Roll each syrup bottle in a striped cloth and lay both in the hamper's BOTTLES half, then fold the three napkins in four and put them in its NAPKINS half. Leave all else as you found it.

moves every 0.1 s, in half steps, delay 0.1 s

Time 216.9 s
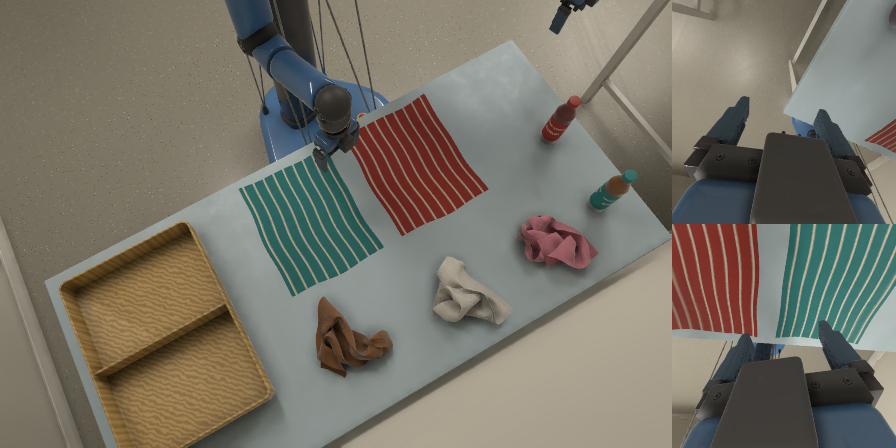C572 R492789389500600500430500429094e445754450 L643789486500600500430500429094e568739511

hold
L499500502 B500500499
L498500508500498500500 B500501497
L495500513 B501502495
L495498520500496500500 B502503492
L495500524500496500500 B502504489
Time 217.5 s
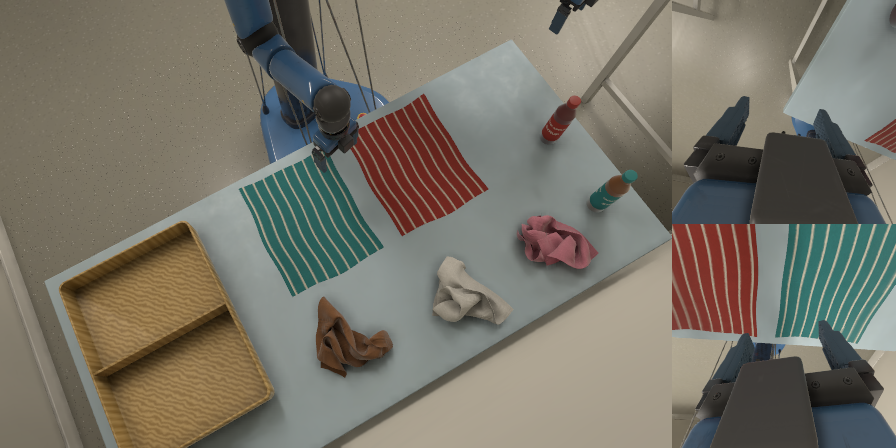C572 R491789389500600500429500430094e445754451 L643789487500600500430500429094e567740511

L495500529500496500500 B502505486
L492500534500494500500 B503505484
L490498538500492500500 B503506483
L489500539500492500500 B503507481
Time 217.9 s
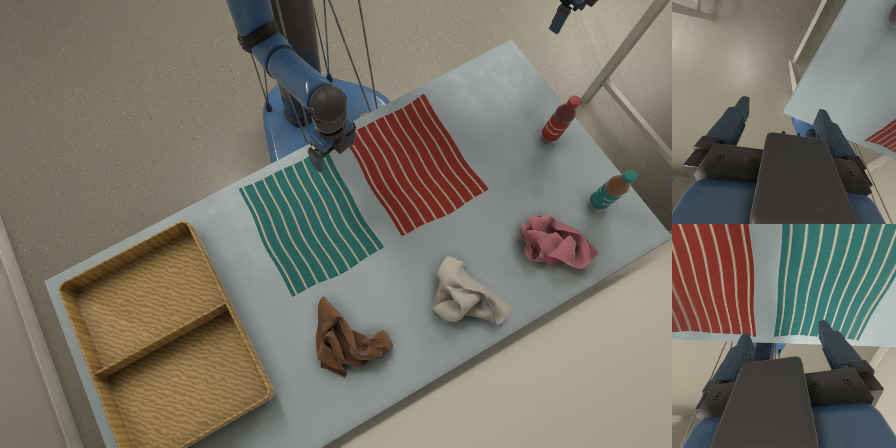C572 R488789389500600500426500433094e445754453 L643789486500600500430500429094e568742511

L489500544500492500500 B504507480
L488500546500492500500 B504507479
L487502547502492501500 B504508478
L487500547502492501500 B504508477
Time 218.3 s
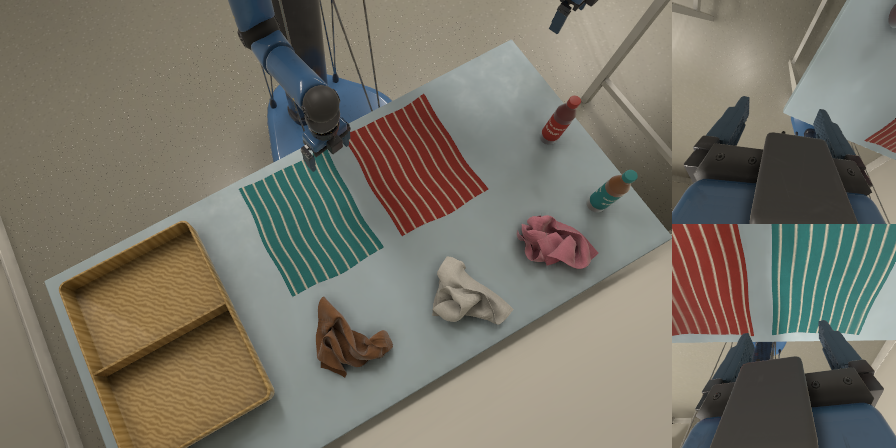C572 R484789389500600500422500438094e446754455 L643789486500600500430500429094e568745510

L488500550500490500500 B504508477
L489498548500490500500 B504507477
L488500546500492500500 B504507478
L487500543500492500500 B504507479
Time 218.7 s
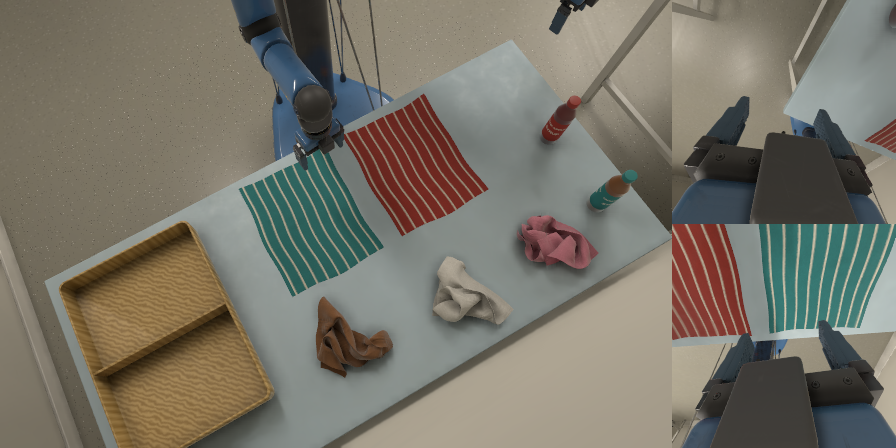C572 R481789390500600500418500443094e446754458 L643789486500600500430500429094e568746509

L488500541500492500500 B503507481
L490500538500494500500 B503506482
L491500536502494501500 B503506484
L492498529502494501500 B503505486
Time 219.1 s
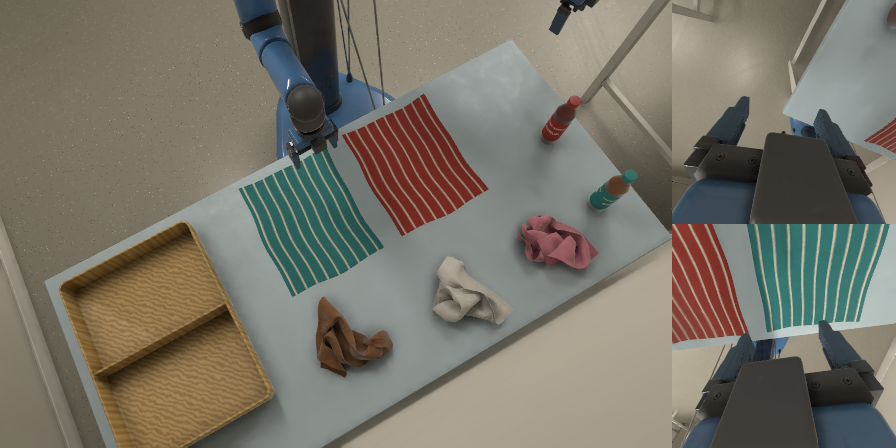C572 R477789390500600500415500448094e446754460 L643789486500600500429500429094e568748508

L495498524500496500500 B502504488
L495500518500496500500 B502503491
L495500513 B501502493
L498500508
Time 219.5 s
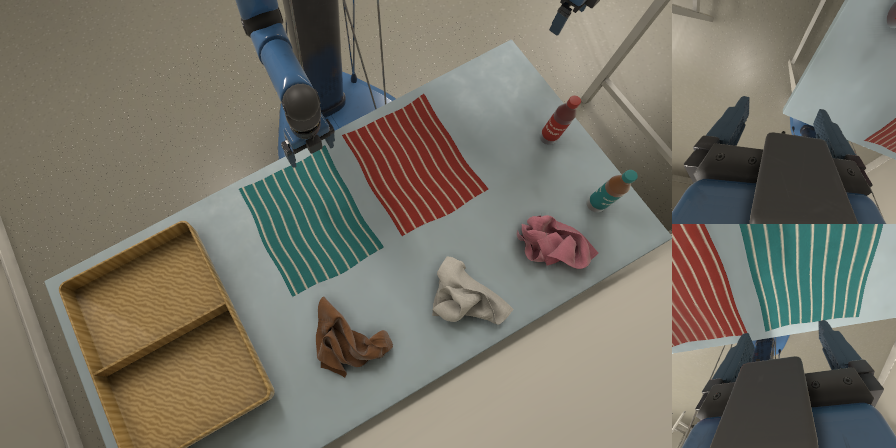C572 R475789390500600500413500451094e447754462 L643789485500600500429500429094e568749507

hold
L499498502
hold
hold
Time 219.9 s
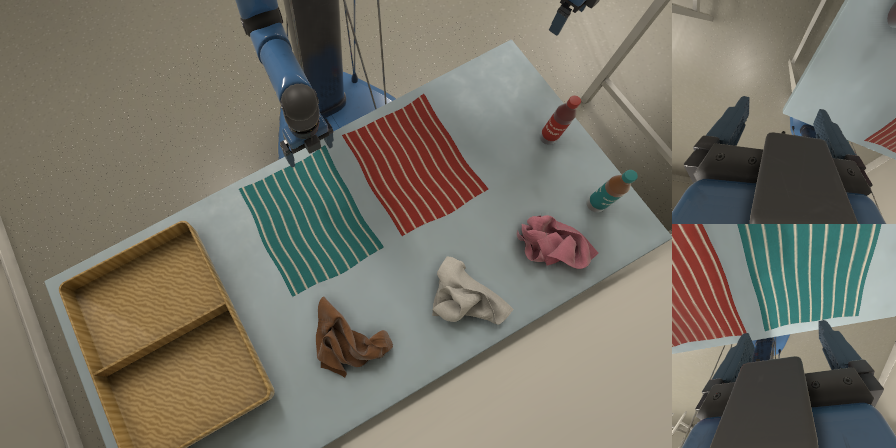C572 R474789391500600500413500452094e447754462 L643789486500600500429500429094e568749506

hold
R500504500 L500504500
R500516500e500518500 L500516500e500518500
R500532500e500536500 L500532500e500536500
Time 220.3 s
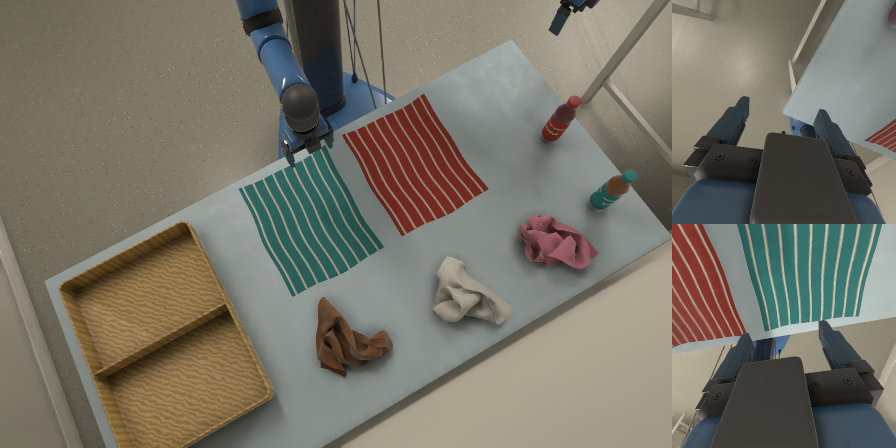C572 R474790390500600500413500452094e447754462 L643790486500600500429500429094e568749506

R500544500e500544500 L500544500e500544500
R500552500e498542504 L500550500e497542501
R500550500e498540504 L500550500e497542501
R500540500e500540500 L500542500e500540500
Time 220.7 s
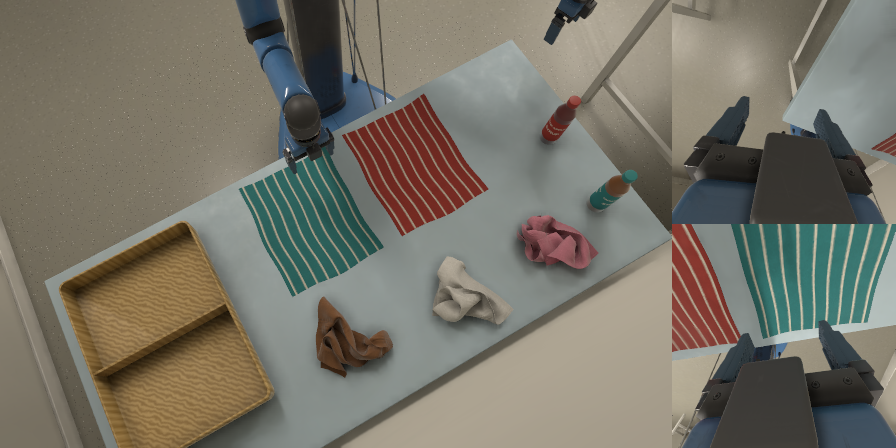C572 R474800391500600500413500452094e447762462 L643800486500600500429500429094e568758507

R500536500e500540500 L500536500e500540500
R500538500e500540500 L500538500e500540500
R500538500e500540500 L500538500e500540500
R500540500e500540500 L500540500e500540500
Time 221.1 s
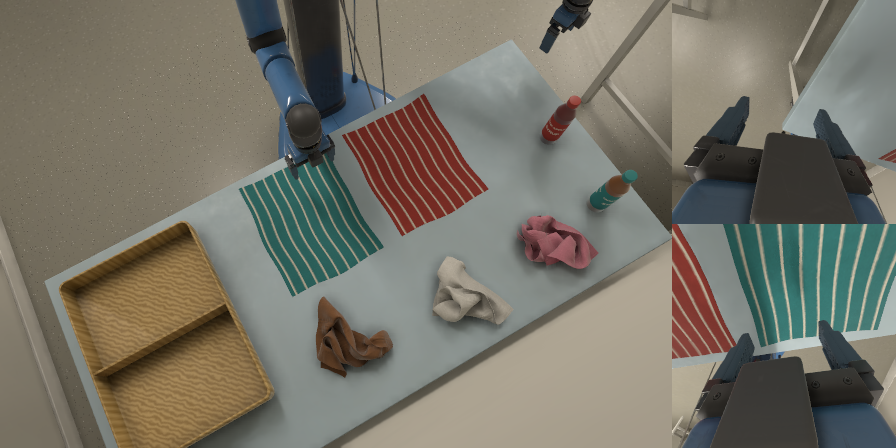C572 R474809391500600500413500452094e447771462 L643809486500600500429500429094e568767507

R500538500e500540500 L500538500e500540500
R499530502e501540498 L500528500e503540499
R499514502e502528496 L500514500e503528499
R500502500 L500502500
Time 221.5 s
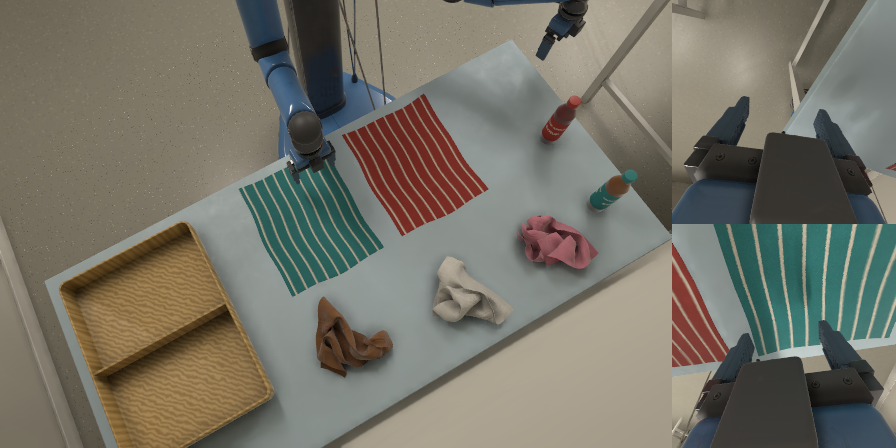C572 R474816391500600500413500452094e447780462 L643816486500600500429500429094e568775506

hold
hold
hold
L497498492493502496500
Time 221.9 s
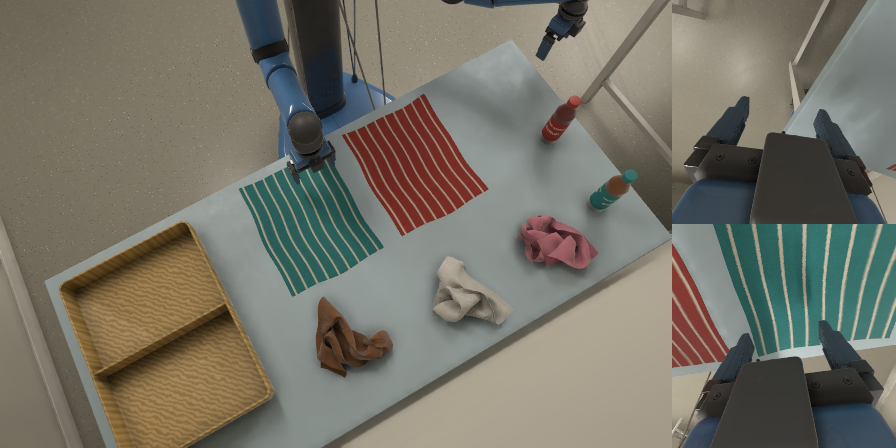C572 R474816391500600500413500452094e447781462 L643816486500600500429500429094e568777506

L493494483487504491500
L490490475484504487500
L487486469482506487500
L485482463480506486500
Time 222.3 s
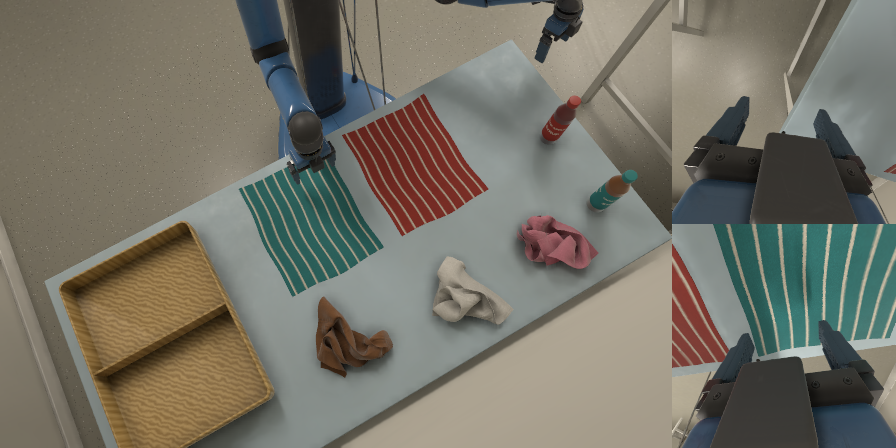C572 R474816391500600500413500452094e447781462 L641815481507599490427498431094e564778508

L482482460476506486500
L482482455474508485500
L481482453475508483500
L480480450475508483500
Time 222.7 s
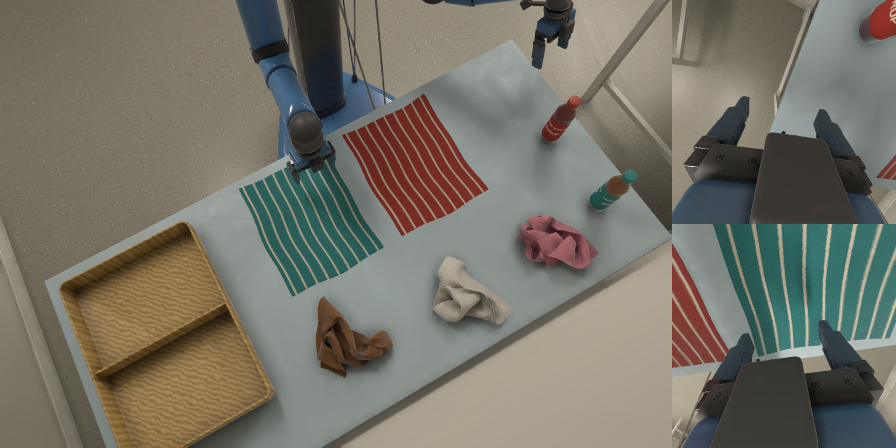C572 R474816391500600500413500452094e447781462 L638810472517595472423495436094e556780510

L481478448473508482500
L481480448473508482500
L482482451473508482500
L484484452475506483500
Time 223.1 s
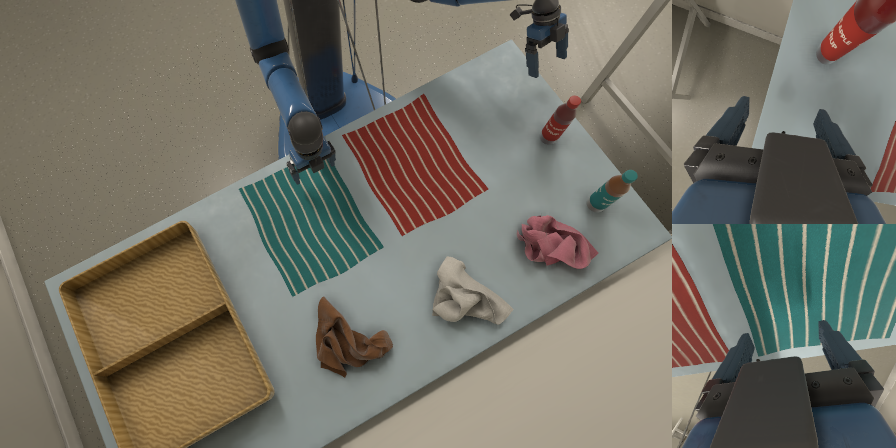C572 R474816391500600500413500452094e447781462 L633806459528583451418494443094e544781513

L487488451475506483500
L490494448475506483500
L497498445476506481500
L498502441476504481500
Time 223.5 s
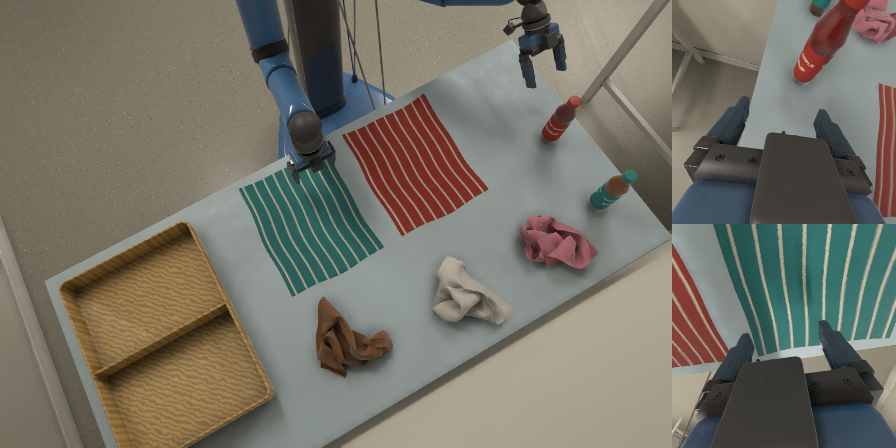C572 R474816391500600500413500452094e447781462 L631804449535570438416495447094e539781515

L500502437476504481500
L501502440478504482500
L501504445479504483500
L501504453481502484500
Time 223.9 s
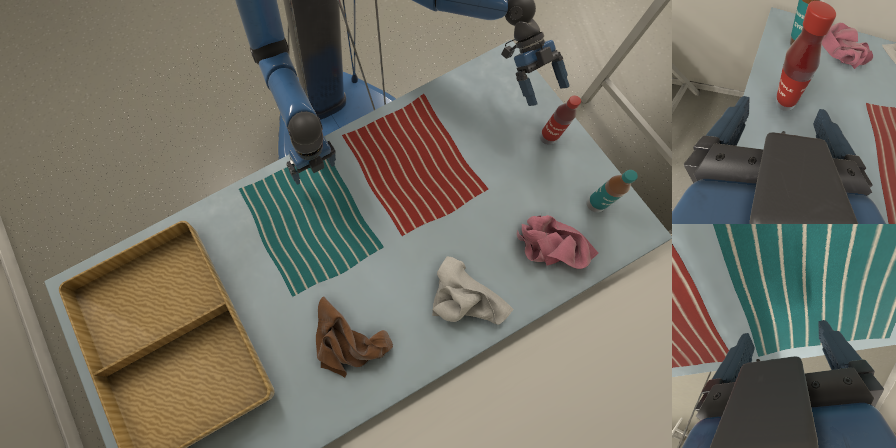C572 R474816391500600500413500452094e447781462 L631805436542553426414498450094e536781516

L501502467484502487500
L500500482
hold
hold
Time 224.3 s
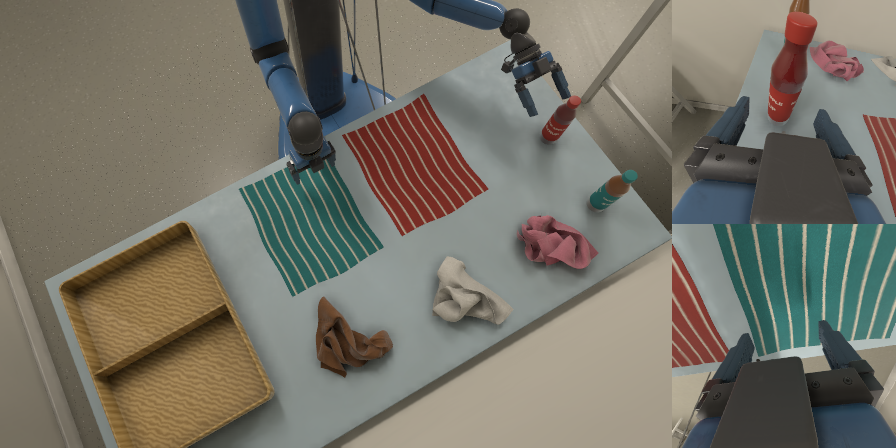C572 R474816391500600500413500452094e447781462 L631805430544543421413500451094e537781517

hold
L505504494498500499495
L509510482498500499490
L514516471
L520518465500500500485
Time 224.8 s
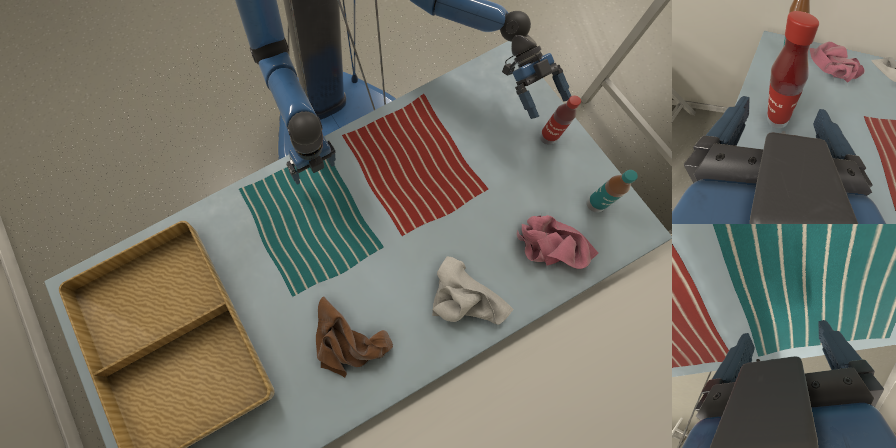C572 R474816391500600500413500452094e447781462 L633806427544542421413500451094e540781515

L521520463
L520520465502500501492
L514516471
L511510479500500500500
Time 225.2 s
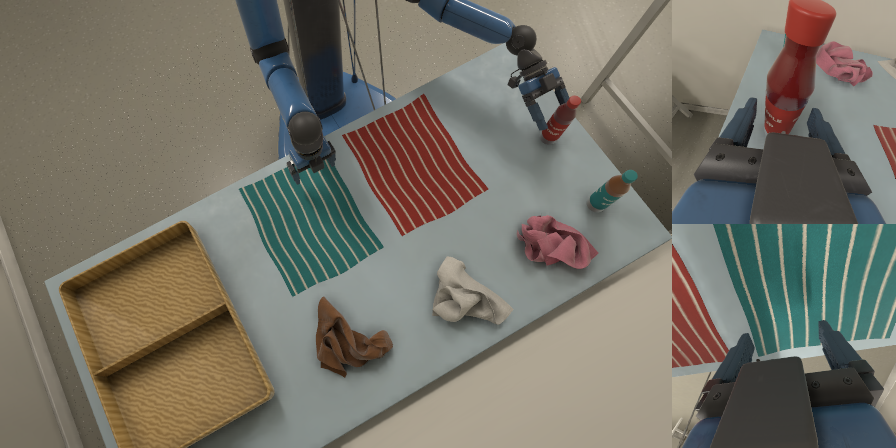C572 R474816391500600500413500452094e447781462 L637810420544542421413500451073e545781511

L505504489
hold
L500500500
L500500500500500500460
L500500500500500500460
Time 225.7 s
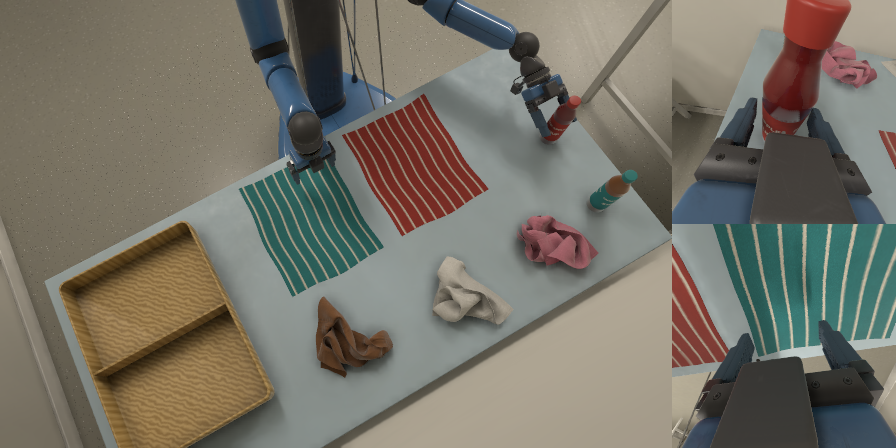C572 R474816391500600500413500452094e447781462 L638812417544542421413500451073e547781509

L500500500500500500460
hold
L499498502500500500460
L499498502500500500460
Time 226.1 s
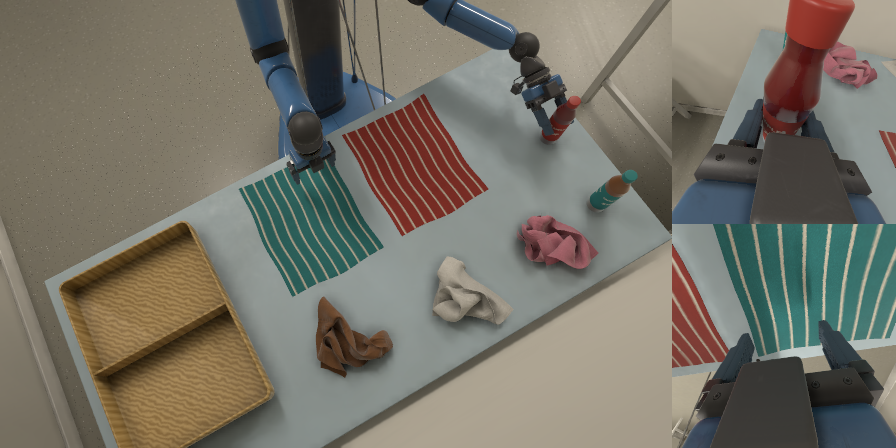C572 R474816391500600500413500452094e447781462 L638812417544542421413500451051e547781510

L500498500500500500490
L500498500500500500490
L500498500500500500490
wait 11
L496482503
L494468504
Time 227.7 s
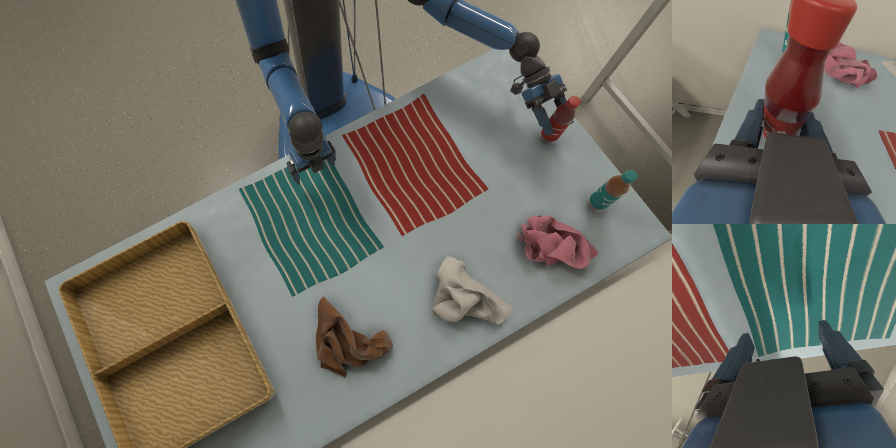C572 R474816391500600500413500452094e447781462 L638812417544543421413499451051e547781509

L492460503
L488462505
L482474504500496504500
L477488502504492511500
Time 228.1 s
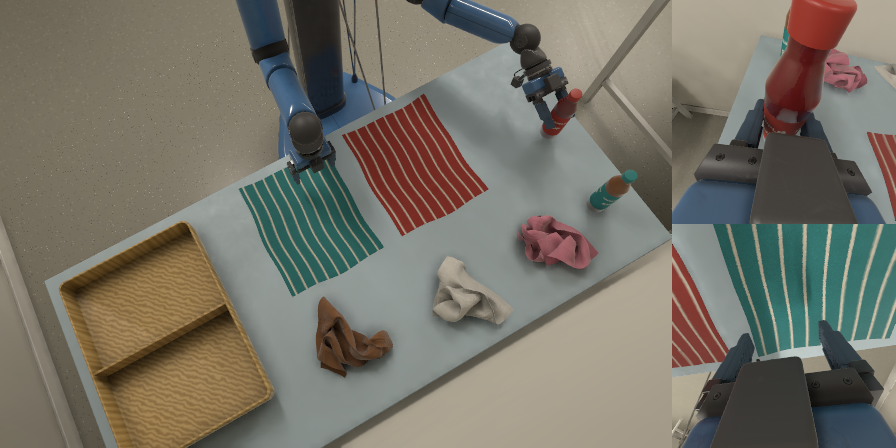C572 R474816391500600500413500452094e447781462 L636804418544544422413498450051e545781511

L475494501504490513500
L470496501504488515500
L466498501504486518500
L462496499505486521500
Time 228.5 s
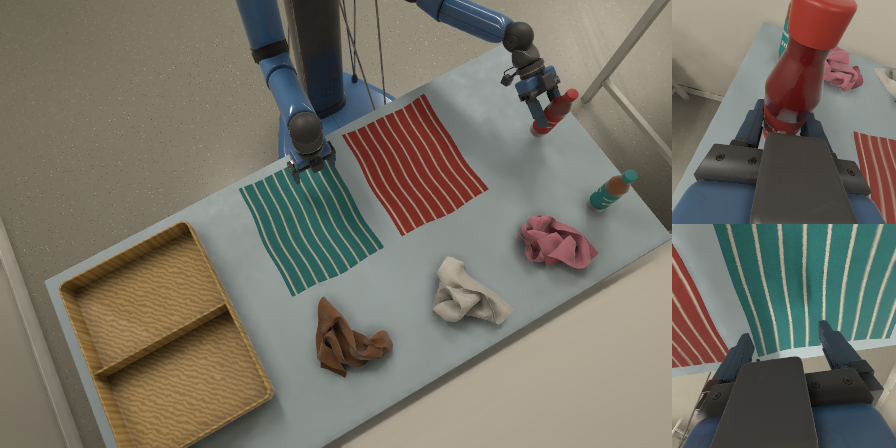C572 R474816390500600500413500452094e447781462 L629804418546552428419490442051e543781513

L460496500505484521500
L458498499504484522500
L456500498506484523500
L454498497508482524500
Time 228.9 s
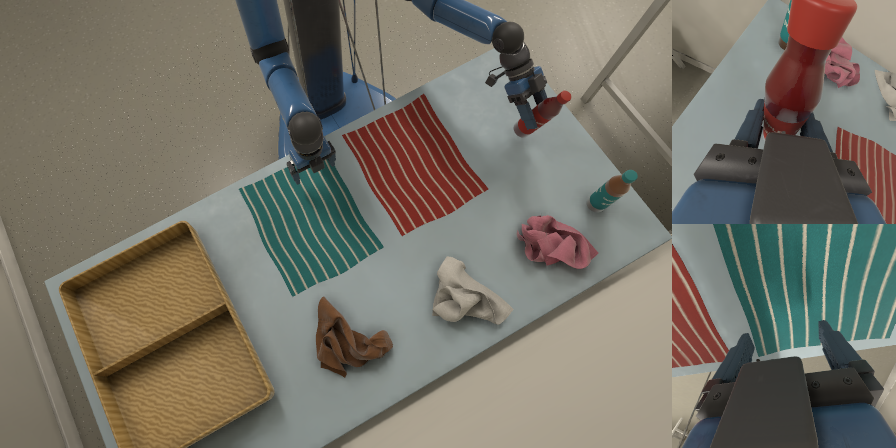C572 R474816391500600500413500452094e447781462 L620804418544563436430480432051e542781513

L451498495507480526500
L448500496507482526500
L448498496507482526500
L448498496507480526500
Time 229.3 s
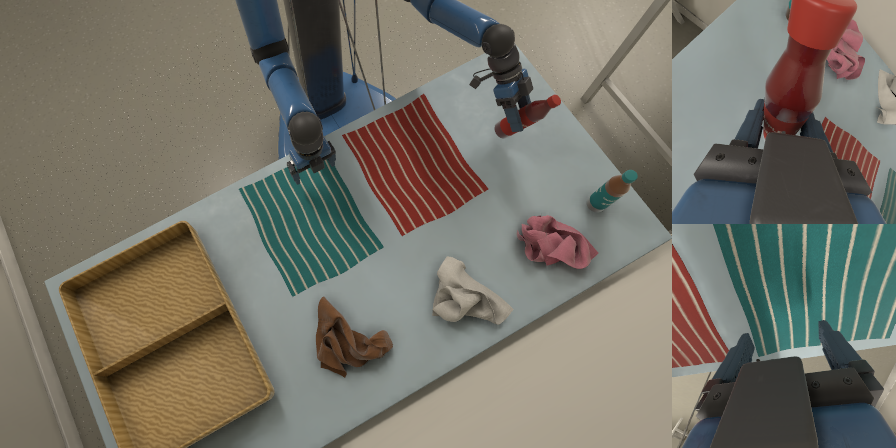C572 R474816391500600500413500452094e447781462 L609805417539575447445472421051e543781512

L446498495507480526500
L445500494506480528500
L445498494506480528500
L445498494507482526500
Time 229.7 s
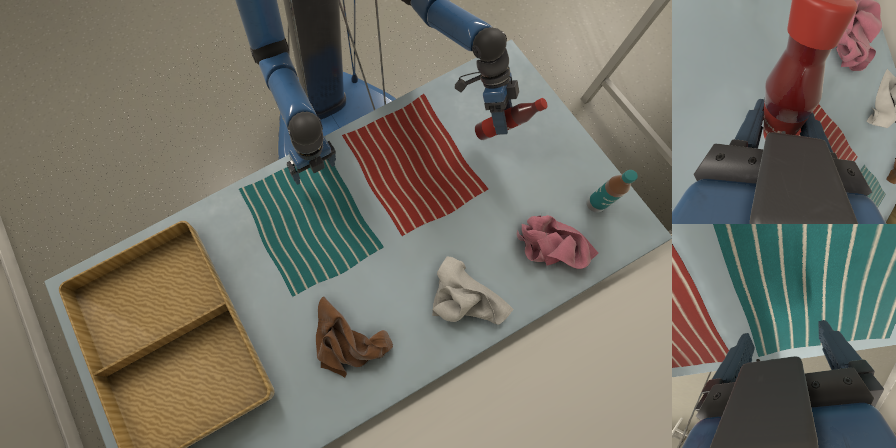C572 R474816391500600500413500452094e447781462 L599805416531584455463468413051e544781509

L443498494507482526500
L444498492507482526500
L445498493507482526500
L446500495507482526500
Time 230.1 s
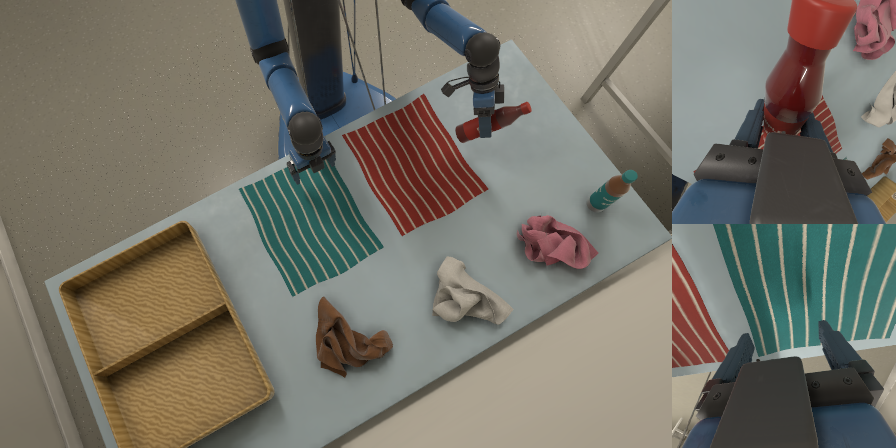C572 R474816391500600500413500452094e447781462 L585805414518592465485467407051e546780503

L443504494507482526500
L437508491507482526500
L434512489507482526500
L432518488507480526500
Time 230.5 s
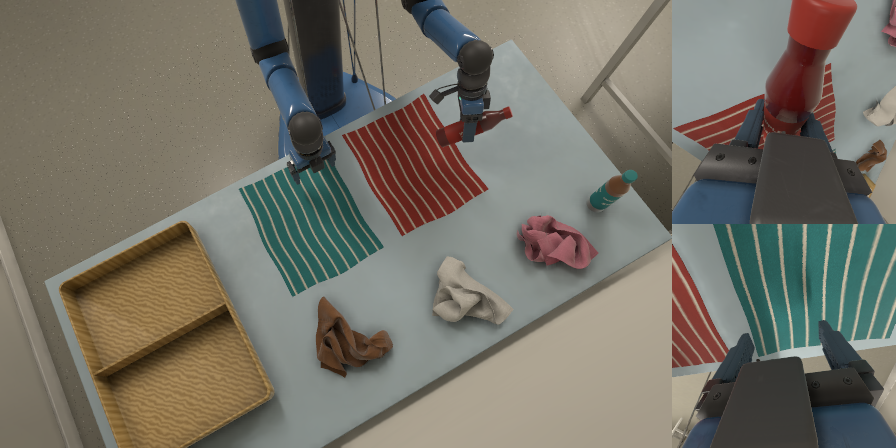C572 R474816391500600500413500452094e447781462 L574807412506596471502471404051e546780500

L428522486508480529500
L424524486508480529500
L426524487508480529500
L428524486506480528500
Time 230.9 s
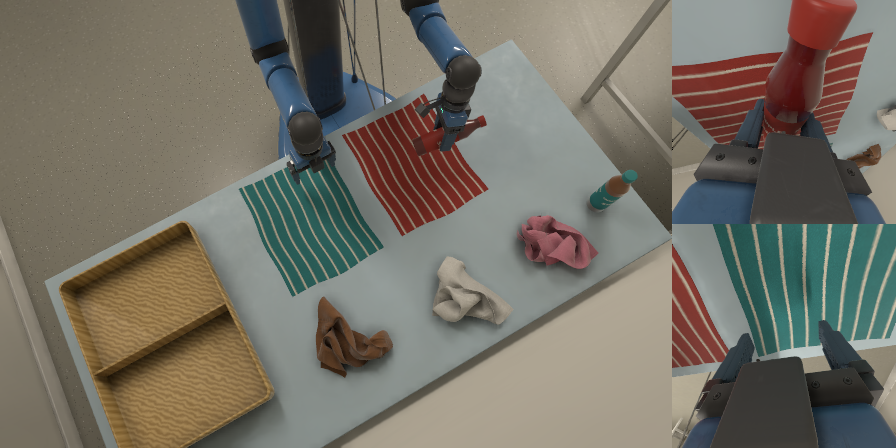C572 R474816390500600500413500452094e447781462 L556814409487597477525481405051e545779497

L431522485506480528500
L435522487507482526500
L443520489506484523500
L452516489505484521500
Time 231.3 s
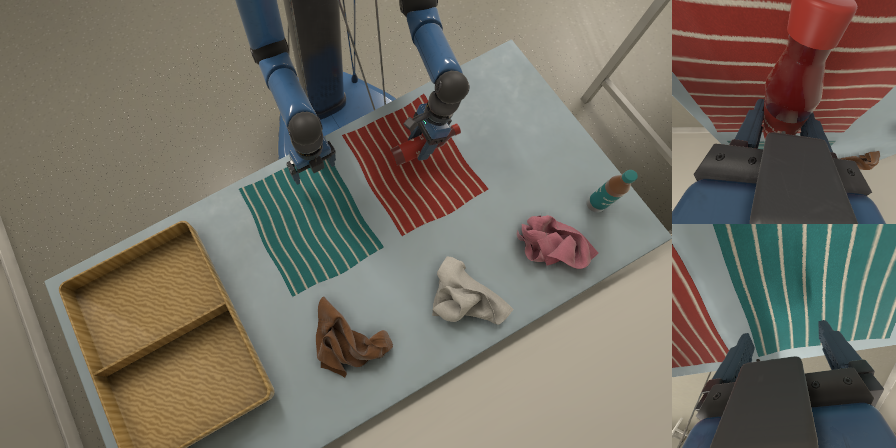C572 R474816391500600500413500452094e447781462 L543819406473594480539492408051e545779495

L460512491504486518500
L470508494504490515500
L486502497502494510500
hold
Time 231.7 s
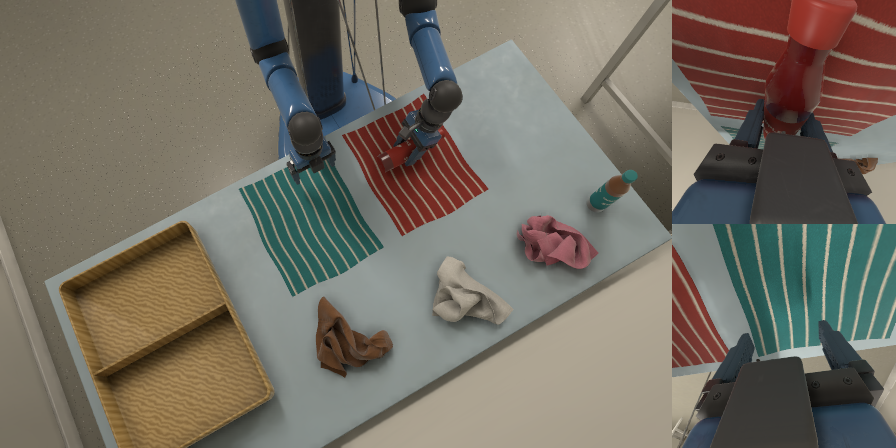C572 R474816390500600500413500452094e447781462 L535822404463591480549501413051e544779494

hold
hold
L499500502
L499504502
L500508500
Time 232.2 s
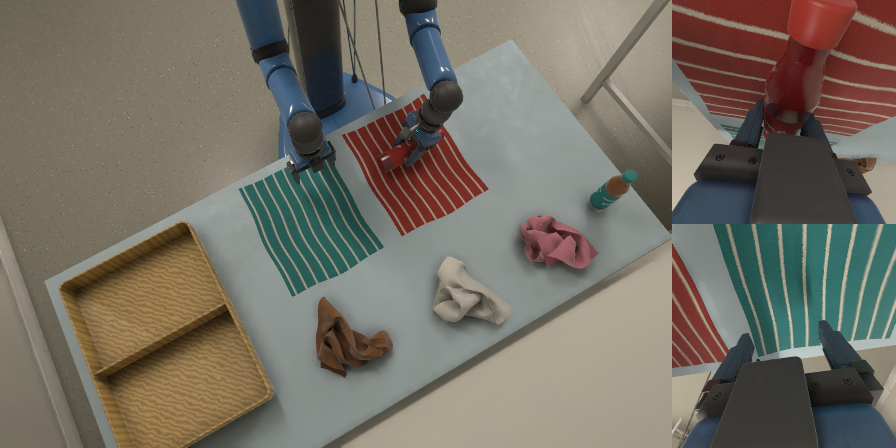C572 R474816391500600500413500452094e447781462 L535822404463591480549501413051e544779495

L500508500
L500508500
L500510500
L502508501
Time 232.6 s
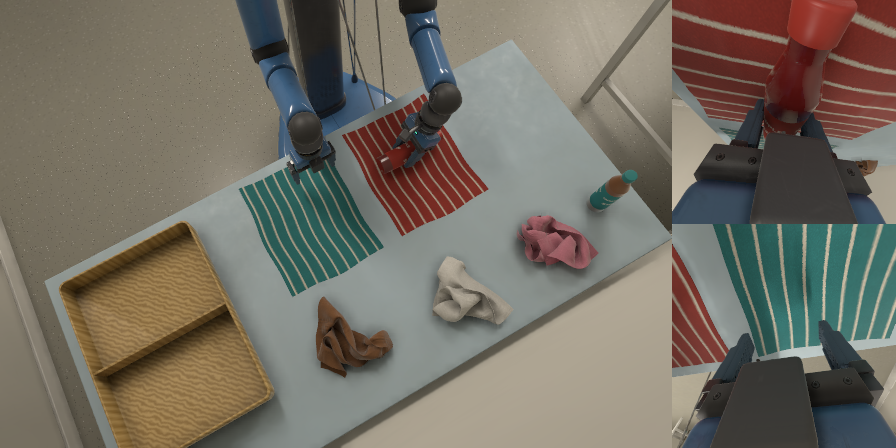C572 R474816391500600500413500452094e447781462 L535825404463591480549501413051e544779495

L501504503
hold
hold
hold
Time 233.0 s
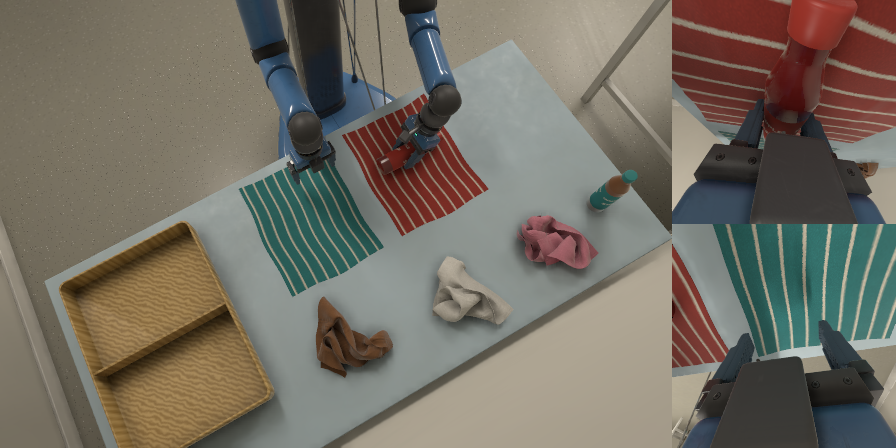C572 R474816391500600500413500452094e447781462 L535826404463591480549500413051e544779495

L500498500
hold
L500498500
L500498500500500500507
hold
L500500500498500499510
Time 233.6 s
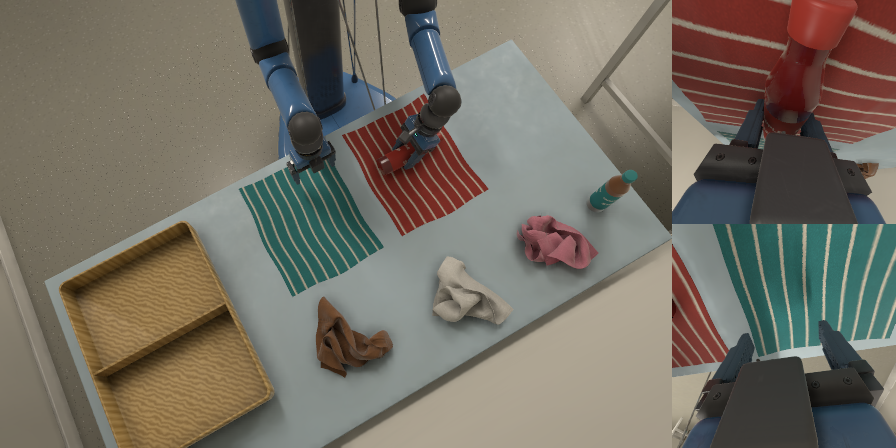C572 R474816391500600500413500452094e447781462 L535827404463591480549501413051e544779495

L500500500498500499505
hold
hold
L499500502502500501508
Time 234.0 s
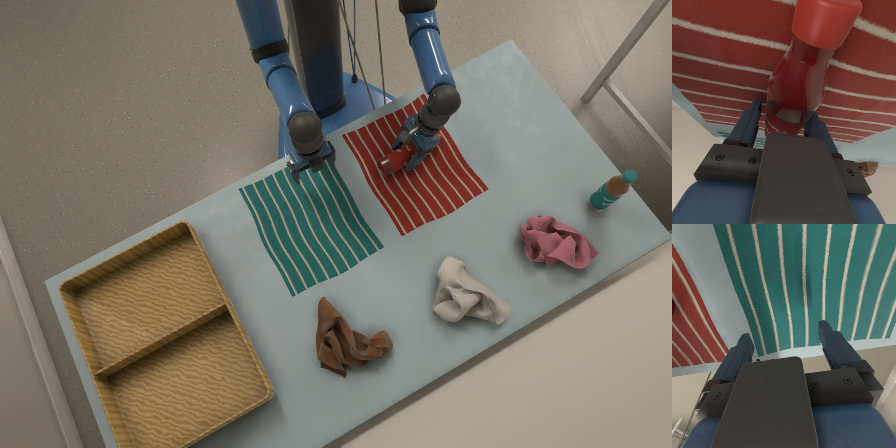C572 R474816391500600500413500452094e447781462 L535827404463591479549500413061e544779495

hold
hold
hold
hold
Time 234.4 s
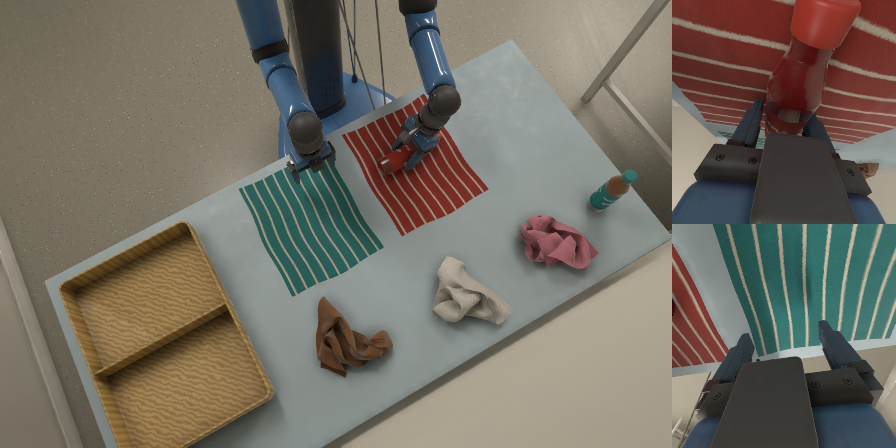C572 R474816391500600500413500452094e447781462 L535827404463591480549500413060e544779495

hold
L500500500500500500506
hold
L502496501
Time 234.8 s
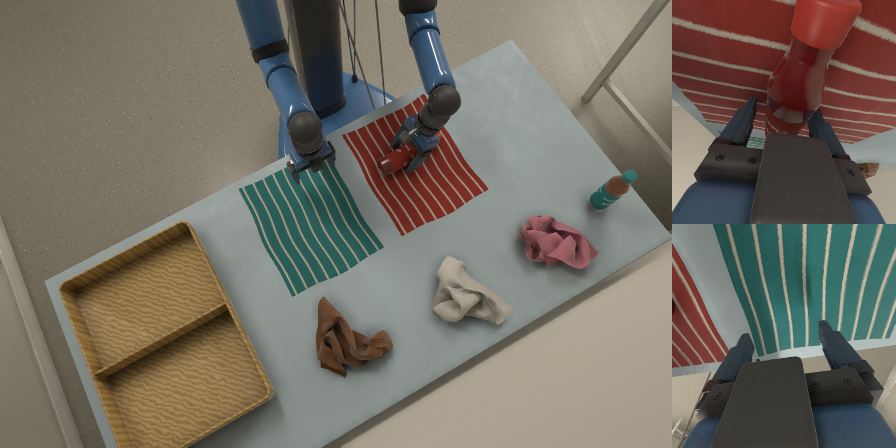C572 R474816391500600500413500452094e447781462 L534827404463591480549500413075e544779495

L505484503
L509470504
L512458508
L513450509
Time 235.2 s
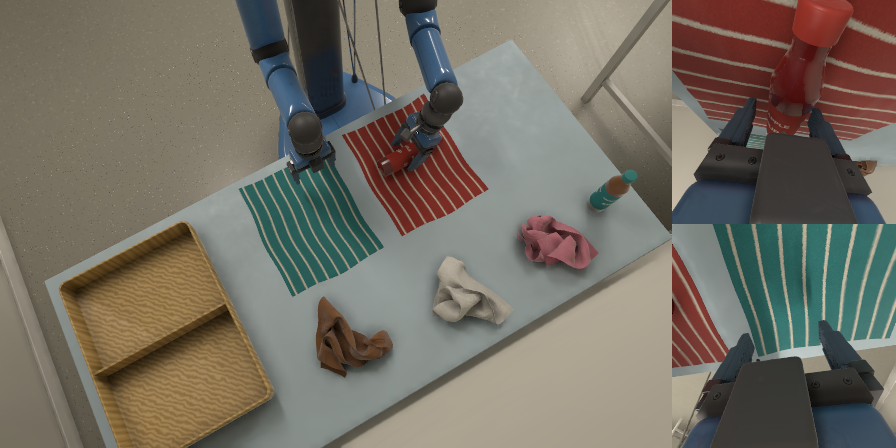C572 R474816391500600500413500452094e447781462 L536823405463591480549500413075e544779495

L513454506
L511464505
L505480503
hold
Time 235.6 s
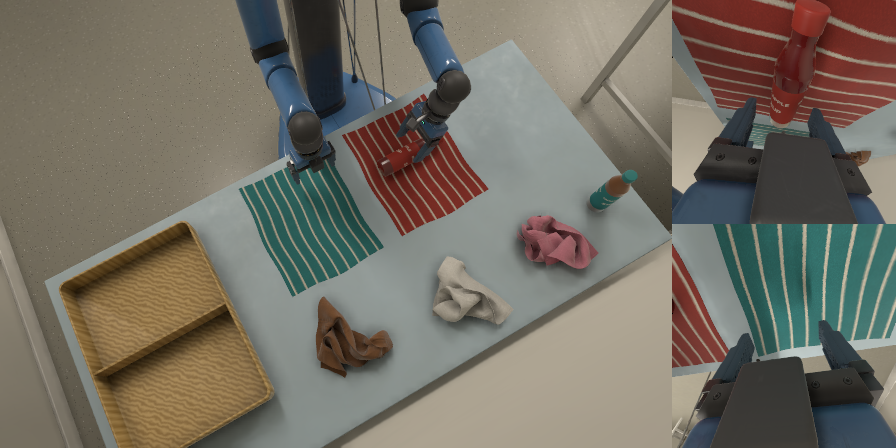C572 R474816391500600500413500452094e447781462 L539813406463591480549500413075e545779494

hold
hold
hold
R501500503500492500496 L503498504499500497497
R504500504500484500492 L503500508500500496494
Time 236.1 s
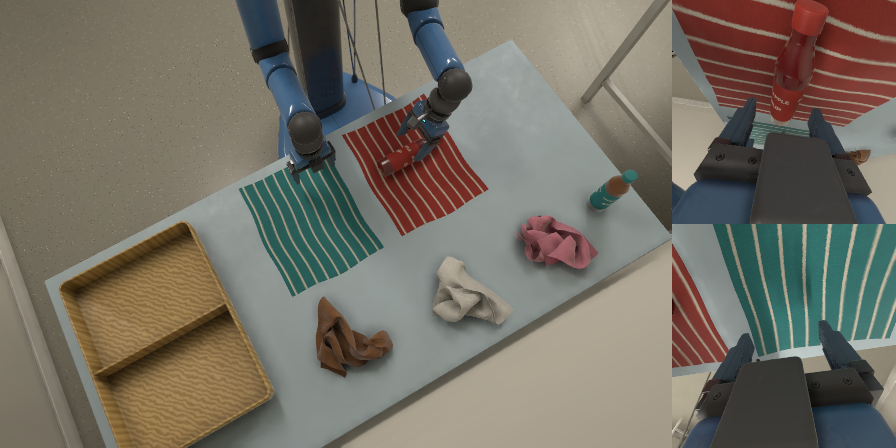C572 R474816391500600500413500452094e447781462 L538813406463591480549500413075e545779494

R509500509498480499500 L504500511501500494500
R511500510498478499487 L504500513502498492491
R512502511497474501500 L505500516502498492500
R513502513497472501495 L506500519500500491496
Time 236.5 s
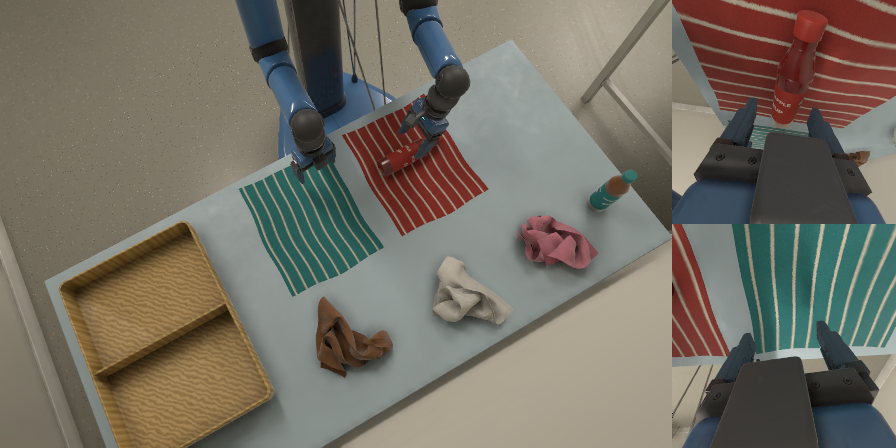C572 R476817392500600499420500440082e446781463 L539813408467592480549499413067e544779496

R516500517498472499500 L508500520500500491500
R516500517498470499496 L508500520503500490497
R519502516498468499500 L507500521503498490500
R519502516498468499496 L508502524501498489496
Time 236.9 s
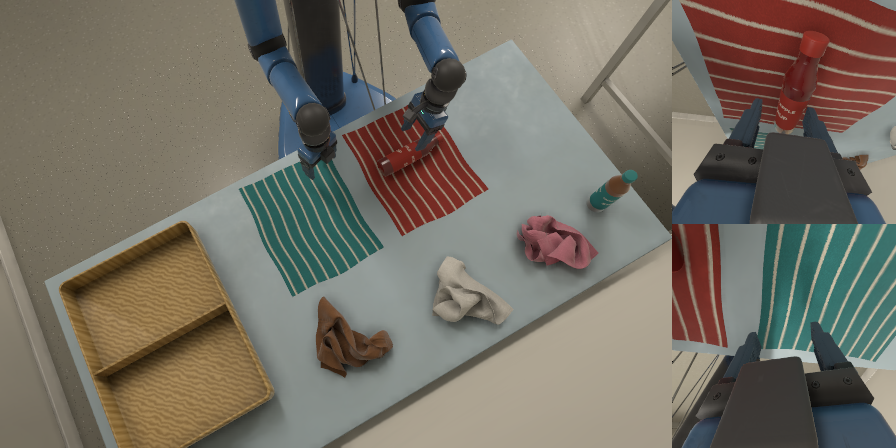C572 R479817395501600498436499423073e445781465 L541813413474595481549496413060e544780500

R518502518498468499500 L508500524501500489500
R519502521497468501495 L508500524501500489497
R521502520497468501500 L508500524501500489500
R520502519498468499496 L508500524503500490497
